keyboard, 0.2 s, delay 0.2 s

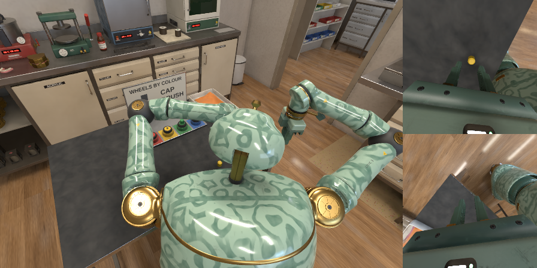R 346 562 578, 0 100 0, 2 0 -100, 22. L 90 629 546, -1 100 0, 54 0 -84, 38. Base. Camera 691, 1 68 73, 100 -2 0

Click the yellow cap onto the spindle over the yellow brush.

L> a1 f13
